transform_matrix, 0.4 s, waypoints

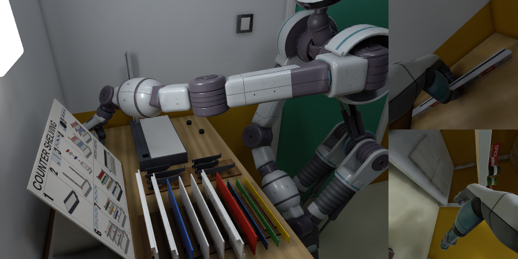R 234 -2 364, -10 -67 -73, 98 -18 3, 119, tips 21 -14 152, 30 130 154, 6 130 154. L 991 -73 872, -2 10 -100, -99 -14 1, 22, tips 22 -36 153, 30 -79 155, 6 -77 155. Base. Camera 678 1016 1534, -9 -87 -48, -99 12 -3
right matrix: 0.148 0.984 -0.099 0.234 0.719 -0.176 -0.672 -0.002 -0.679 0.028 -0.734 0.364; gripper: 0.119; thumb: 0.021 -0.014 0.152; index: 0.030 0.130 0.154; middle: 0.006 0.130 0.154
left matrix: 0.140 -0.990 -0.023 0.991 -0.985 -0.142 0.097 -0.073 -0.099 0.009 -0.995 0.872; gripper: 0.022; thumb: 0.022 -0.036 0.153; index: 0.030 -0.079 0.155; middle: 0.006 -0.077 0.155
base: 0.000 0.000 0.000

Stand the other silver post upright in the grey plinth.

right middle: 0.006 0.130 0.155
left matrix: 0.140 -0.990 -0.025 0.991 -0.985 -0.142 0.097 -0.074 -0.099 0.011 -0.995 0.905; gripper: 0.003; thumb: 0.028 -0.088 0.128; index: 0.029 -0.044 0.140; middle: 0.007 -0.063 0.147
